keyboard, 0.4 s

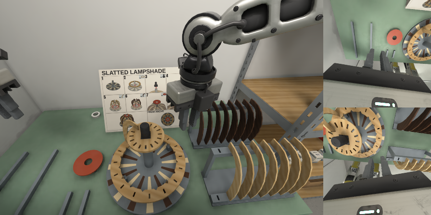R 69 250 248, -1 100 0, 91 1 42, 21. L -406 235 271, 0 100 0, 100 0 -6, 18. Base. Head 2 38. Camera 507, 0 62 78, 100 0 0

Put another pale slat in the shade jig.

R> d97 f16 s39 e13
